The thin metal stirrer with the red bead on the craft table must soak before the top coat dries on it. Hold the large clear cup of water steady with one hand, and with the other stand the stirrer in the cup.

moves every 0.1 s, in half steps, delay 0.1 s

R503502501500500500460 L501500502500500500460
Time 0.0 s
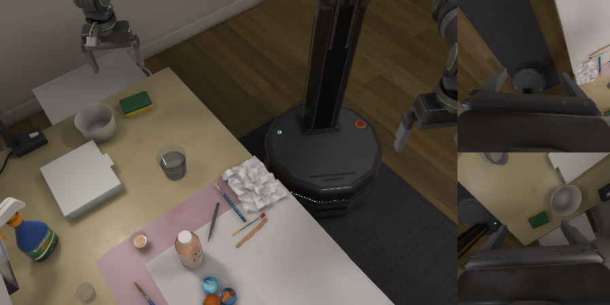C555 R413678446500600500400500491110e436577497 L587664368500600500400500491110e610631435

R508500494500502500460 L498500501500500504460
R519500484500506500460 L490498498498500510460
R532498470500512500500 L478496493496498518500
R544496455498516501500 L468492490493496526460
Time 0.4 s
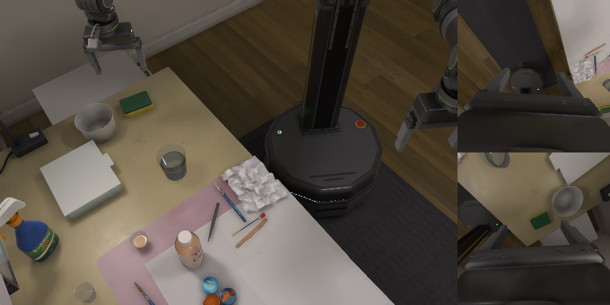C555 R416677443500600500400500494109e436578497 L585664367495600499401495491090e611631434

R556496442498520501460 L462490488493496530460
R568494431500524500460 L460490487493496535460
R573494427500526500460 L460490484493496535472
R573494424498526501460 L461490486492498533500
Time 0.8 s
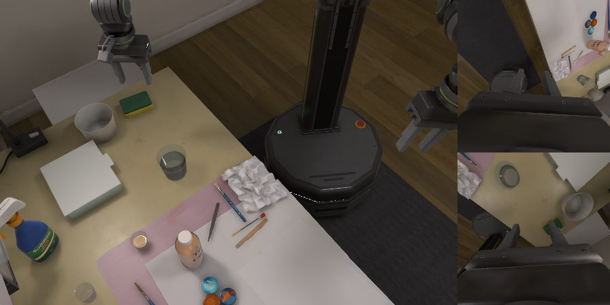C555 R429676429500600500401500511051e436589496 L576662364471596493405471489032e613632434

R575494423498528501464 L460488487492498533500
R575494423498528501500 L460488487493496535500
R574494426500526500500 L461488486495496534500
R574492426500526500500 L461486486494496532500
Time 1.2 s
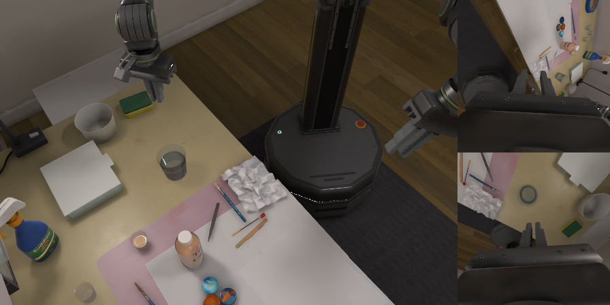C555 R445674412499600499405499531006e441611487 L567659360448585488416447489026e615633435

R573492424498528501500 L461484486492496533500
R574494426497528499500 L462486488492498533500
R574494426497526499500 L464486487492498533500
R574492426498526501500 L464486487493496535500
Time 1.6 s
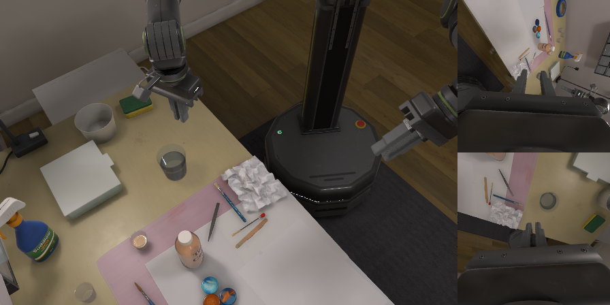C555 R462673395499600499414500551006e453629470 L558656357429569482432427490026e616635435

R574492426500526500500 L461484486493496535500
R573494424500526500500 L462484488492496533500
R573494424498526501500 L464482487492496533500
R574492426498526501500 L467484488492498533500
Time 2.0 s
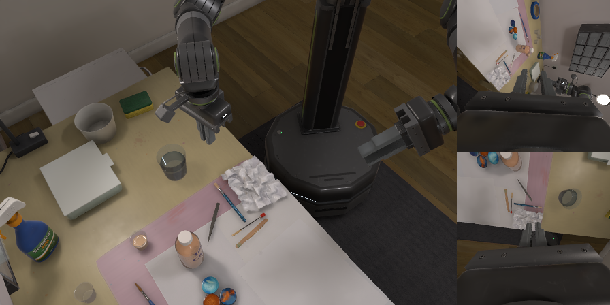C555 R478671378499600499426500567006e470638450 L549652353415547477453412493026e617636436

R569492433498524501500 L472486490494498528500
R558494443498522501500 L481490494497498520500
R544496455498516501500 L490494498497498513500
R533496467498512501500
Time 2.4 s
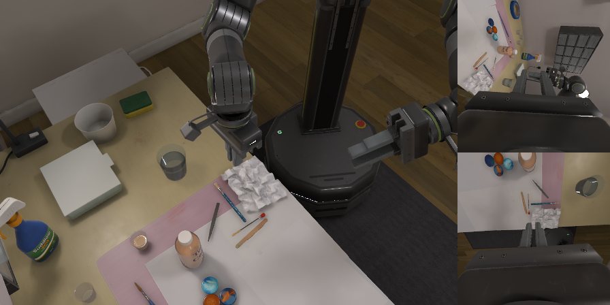C555 R492670363498600499439500579006e487638435 L544649350408530474470405496026e616634435

R520498483
R509498495500502500500 L502500504
hold
hold
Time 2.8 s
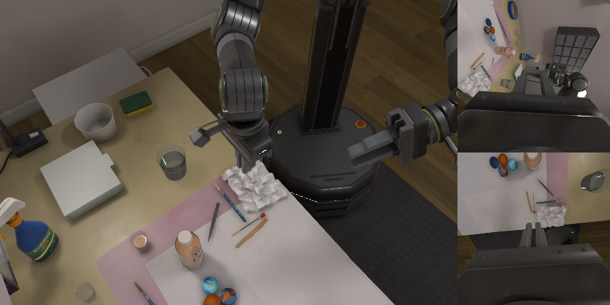C555 R496669360498600499443500582006e492637430 L543649350408528473472404496026e616634435

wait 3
R503502505 L505500504
hold
R504500503
hold
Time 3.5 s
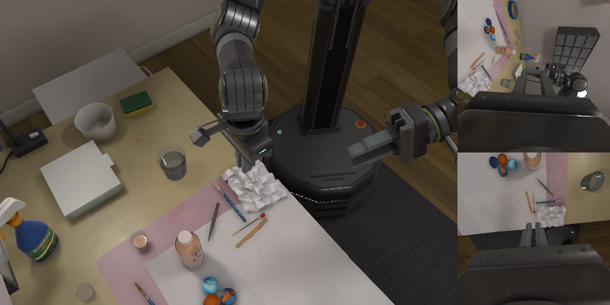C555 R496669360498600499443500582006e492637431 L544649351408529473471404496026e616635436

hold
hold
R502506504 L502506504
R502516504e499512498 L502516504e500510496
R501526502e500524496 L503526501e500524496
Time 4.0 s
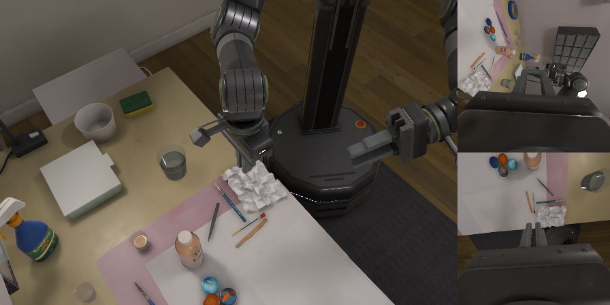C555 R496670360498600499443500582006e492637431 L544649351408529473471404496026e616635436

R501534502e500532496 L503534501e500532496
R503540501e501536497 L501540502e500534496
R502548504e502540499 L502548504e501536497
R502546504e502538499 L502546504e500536496
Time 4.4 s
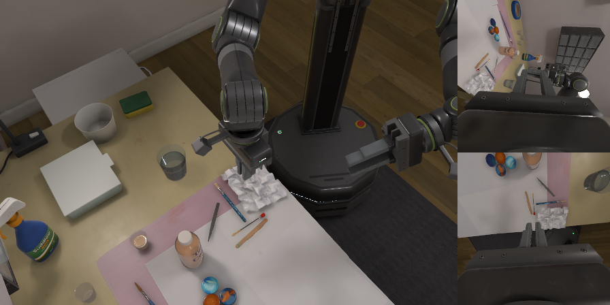C555 R496677360498600499443500582006e492645431 L544657351408529473471404496026e616642435

R501540502e501536497 L503542501e500534496
R503538501e500536496 L503540501e500534496
R503540501e500536496 L501540502e501536497
R501542502e501538497 L502540504e501538497
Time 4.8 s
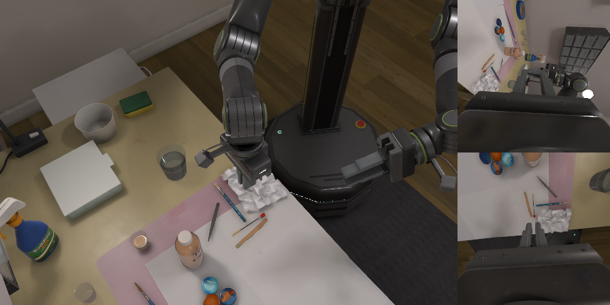C555 R496687360498600499443500582006e492654431 L544667350408529473471404496026e616651435

R501542502e501538497 L502542504e501536497
R501538502e501536497 L501540502e500536496
R502540504e500538496 L503540501e500536496
R501538502e500536496 L503538501e501538497
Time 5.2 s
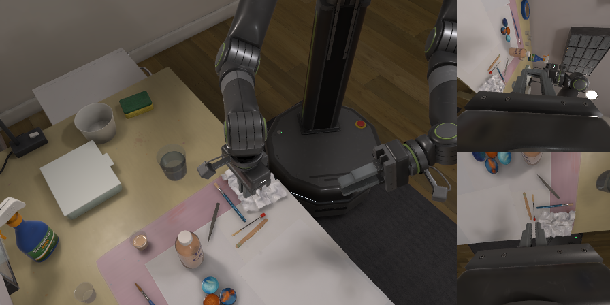C555 R496696360498600499443500582006e492663431 L544676351408529473471404496026e616660435

R501540502e500538496 L502540504e501538497
R503542501e501538497 L502542504e501538497
R504542503e501538497 L501544502e501536497
R502538504e499536498 L501540502e500536496
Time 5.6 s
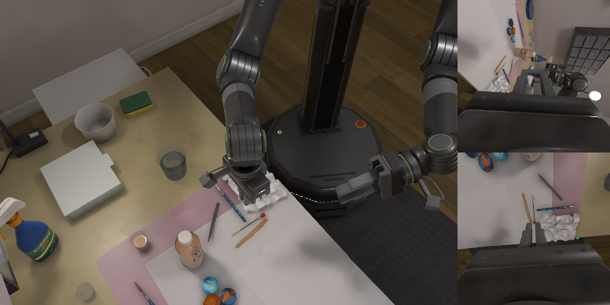C555 R496705360498600499443500582006e493672431 L544685351408529473471404496026e616669435

R501538502e498536496 L503536501e501536497
R501540502e500536496 L502540504e501538497
R501542502e501538497 L502542504e501536497
R501538502e501536497 L501538502e501536497
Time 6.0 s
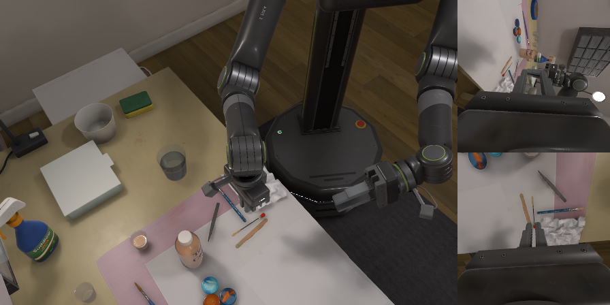C555 R496714360498600499443500582006e492681431 L544694351408529473471404496026e616678435

R501540502e500536496 L501540502e500536496
R503540501e501536497 L501540502e501536497
R503538501e501536497 L503538501e501536497
R501530502e497534495 L503530501e501536497
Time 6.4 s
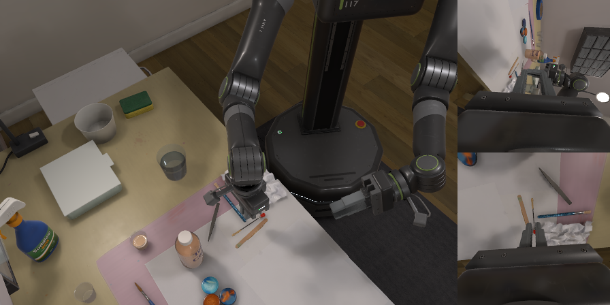C555 R496723360498600499443500582006e493690431 L544703351408529473471404496026e616687435

R501520502e497526495 L503522501e501532497
R501512502e498514496 L502512504e499516498
hold
hold
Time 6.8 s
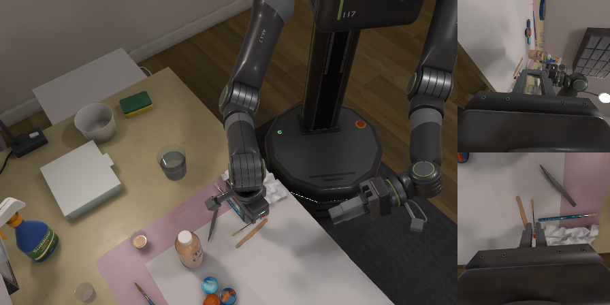C555 R496728360498600499443500582006e492696430 L544708350408529473471404496026e616694435

L501504502
hold
hold
R506504504497500504500
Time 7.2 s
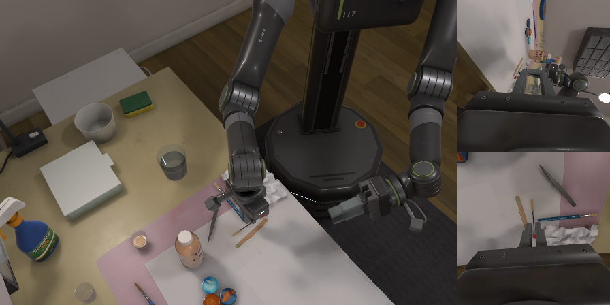C555 R496728360498600499443500582006e492696430 L544708351408529473471404496026e616694435

R511510508493500508500
R515522512489500514500
R518530513488500520500
R516536510489500514500
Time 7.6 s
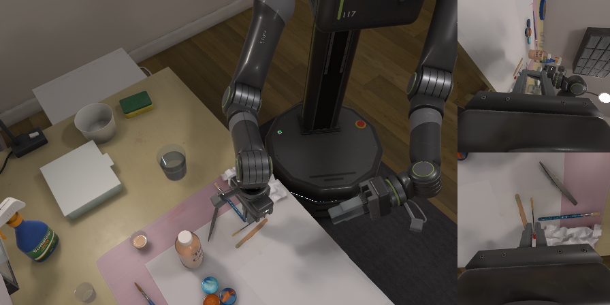C555 R498730362492600494443500582006e494700433 L544708351408529473471404496026e616694435

R510536506495500507500
R502528504
R501520502
hold
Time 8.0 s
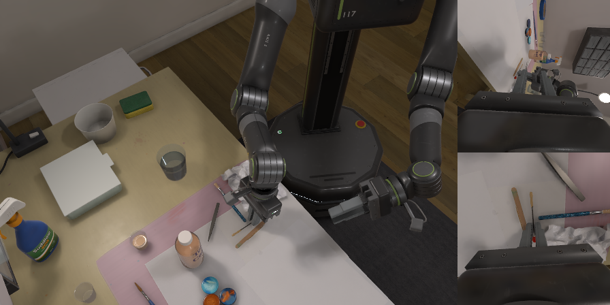C555 R500738363485598490443500582006e499706438 L544708351408529473471404496026e616694435

hold
R501504502
hold
hold
R501502502
R501500502500500500495
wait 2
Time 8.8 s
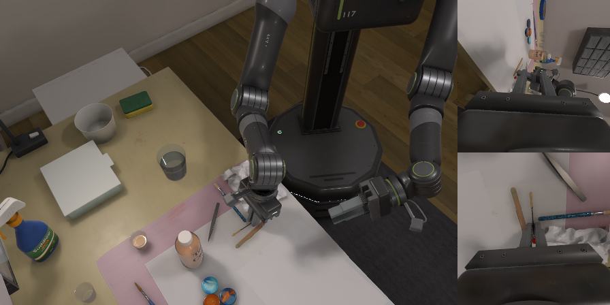C555 R500738363485598489443500582006e499706438 L544708351408529473471404496026e616694435

hold
hold
hold
R501498502
R501488502
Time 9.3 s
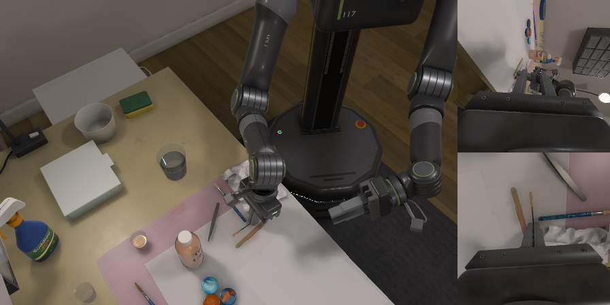C555 R500738363485598489443500582001e499706438 L544708351408529473471404496026e616694435

R504474500
R516456492498498496500
R530442484496494493500
R554442470495488489500
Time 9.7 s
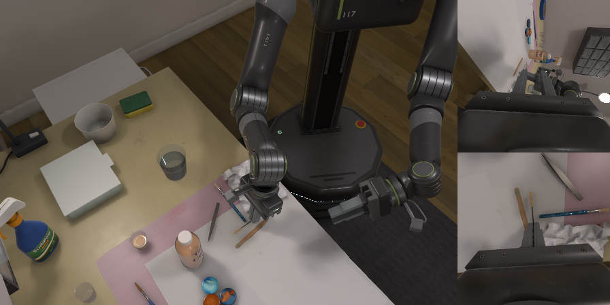C555 R501732362486598489442501582001e499704436 L544708351408529473471404496026e616694435

R573448458494484485500
R584452453494484483500
R582454454493484481500 L501500502
R576458459494484483500 L493502504498502501500
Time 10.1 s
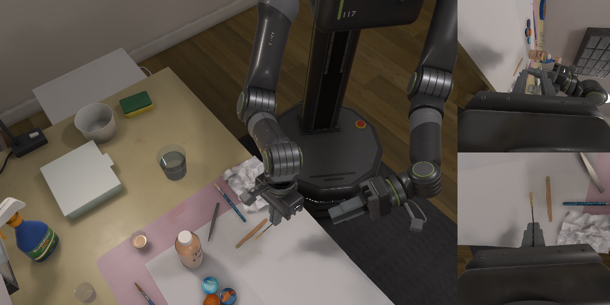C555 R515720353498599484435511575001e505698427 L544708351408529473471404496026e616694435

R563464465493486486500 L484504504499504503500
R544474477495490489500 L470508502499506507500
R527484486497494495500 L459510503498506510500
R512494494 L464508505497504508500
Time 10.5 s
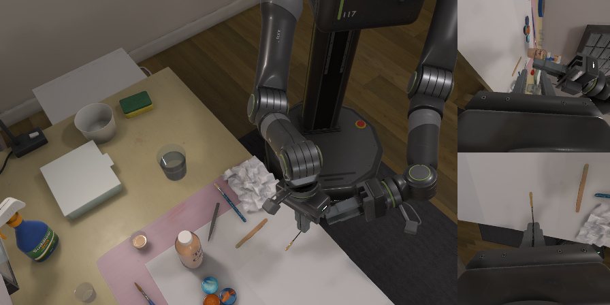C555 R529712346510597480429521567001e511693421 L540709351406526476474403497026e615690433

L478504505497504504500
R501500502499500498500 L490502503
L498500501500500500500
hold
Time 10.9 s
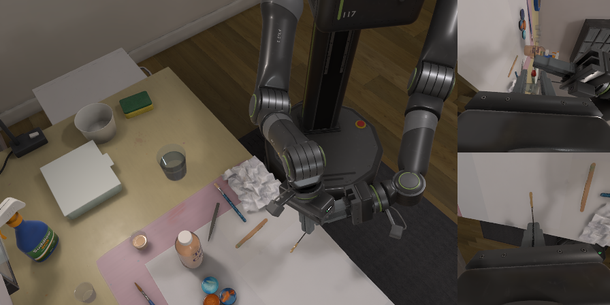C555 R531711345512597480428523566001e512692420 L534710351405522478478403499026e612685430

hold
L503502501500500500481
hold
hold
hold
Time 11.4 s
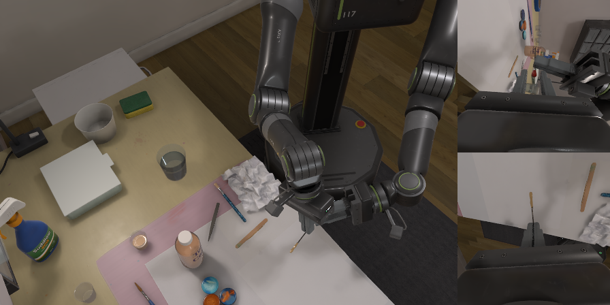C555 R531711345512597480429523566001e511692420 L534710351405522478477403499026e612684430

hold
hold
R502500504498500501515
L502500504500500500497
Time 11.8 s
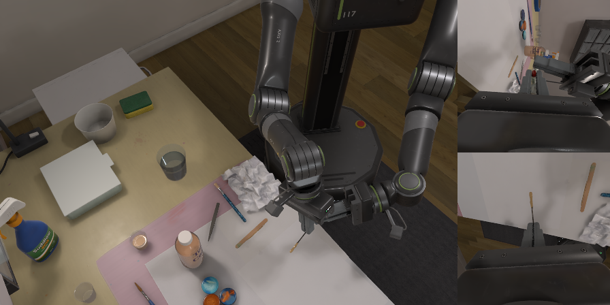C555 R531711345512597480428523566001e511692420 L534710351405522478478403499009e612684430

hold
hold
hold
hold
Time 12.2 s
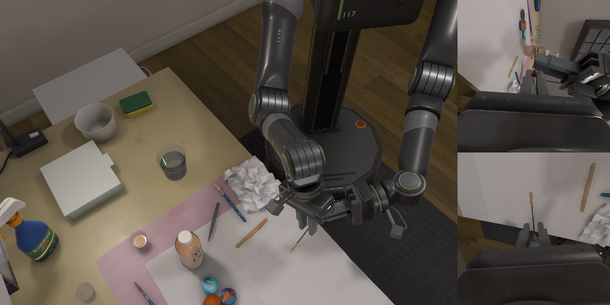C555 R531711345512597479428523566016e511692420 L534710351405522478477403499008e612685430

R501498502
R500490504
R496478509
R481474523494502505500
R465478541486506512500
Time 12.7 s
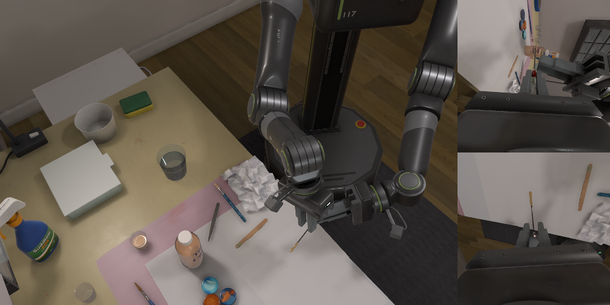C555 R530708346511597478428523566016e511692420 L534710351405522478477403499008e612685430

R449494553480510515500
R441508560476512519540
R438516563474512520540
R438516563474510520540
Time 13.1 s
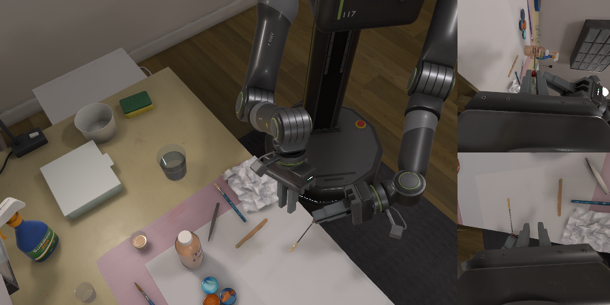C555 R518707358497593462431525567016e503701431 L534710351405522478477403499008e612685430

R433514566475510522540
R430512570477510521540
R431512571481506519540
R429512572483502520540
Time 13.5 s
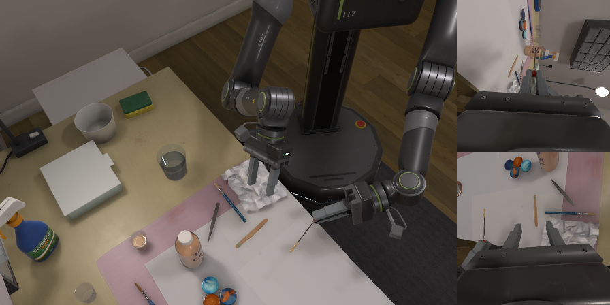C555 R502710372481582446431528567056e492712450 L534710351405522478477403499008e612685430

R426510571488500520536
R425508572492496520500
R426506571497492517500
R426504571502490517500
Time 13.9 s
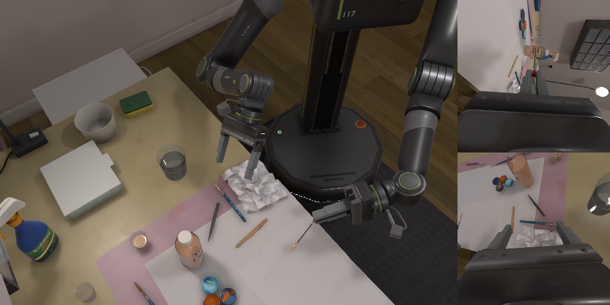C555 R485712388470574439426523564092e473710473 L534710351405522478477403499008e612685430

R426504571505488518500
R426504571506486517500
R425508568508486516500
R426512562506488515500
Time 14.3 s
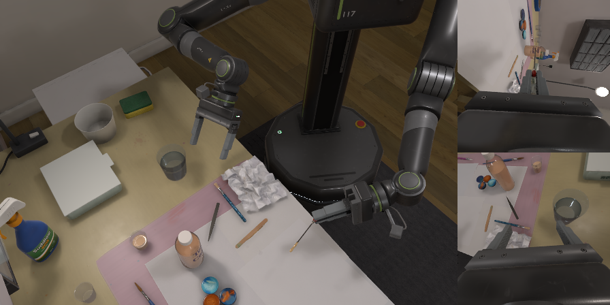C555 R468712404467572439418510556092e447683495 L534710351405522478477403499008e612685430

R434518552503490514500 L500502500
R445526542502492513500
R461526525498496510500
R477518512
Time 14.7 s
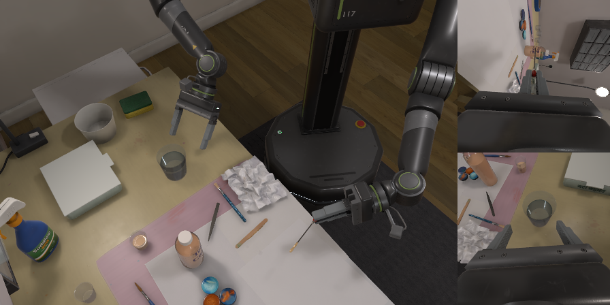C555 R454717414464569438414501550092e437649502 L534710351405522478477403499008e612684430

R489510505499500503500 L501500502
hold
R503502501
hold
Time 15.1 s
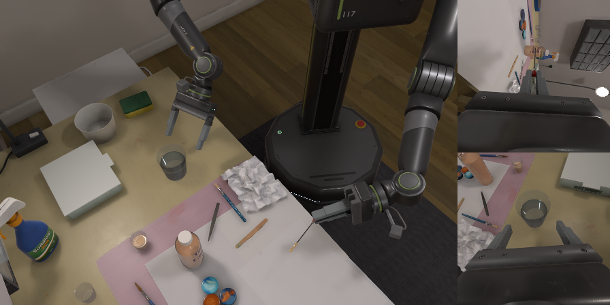C555 R452719414463568437414500550092e437649504 L534710351405522478477403499008e612684430

hold
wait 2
R504502500
L500502500
R503502501
